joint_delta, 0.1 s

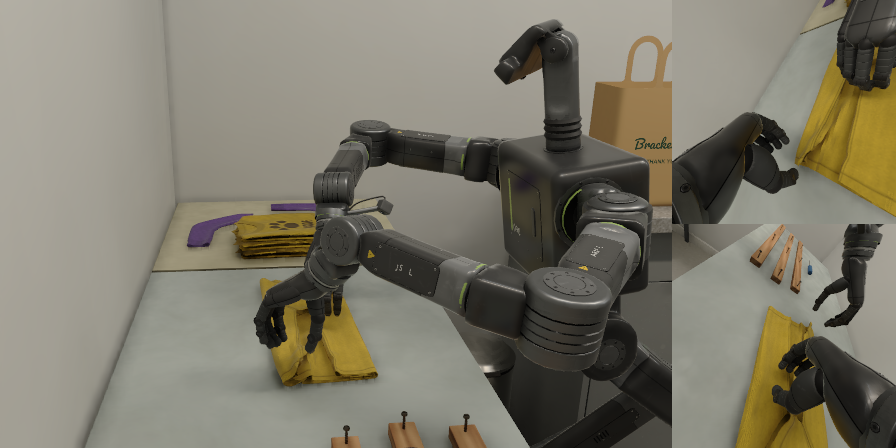R joints 103 33 -98 105 97 -46 -9, 464 -4 49, 0 0 -100, 22 98 0, 29, tips 16 29 123, 21 72 125, 4 75 125, -13 75 122, -27 76 109. L joints 94 55 -81 104 79 -58 14, 552 193 80, 2 0 -100, -81 59 -2, 39, tips 15 -19 124, 21 -74 126, 4 -74 125, -13 -74 122, -28 -77 109. Torso joints 190. Base. Camera 607 1147 587, -12 -94 -31, -99 12 1

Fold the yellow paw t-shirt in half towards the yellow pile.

R501478510489512490489515t500488502i500504501m500502501r500503500l500503500 L494494509474559501394501t500500500i500500500m500500500r500500500l500501500
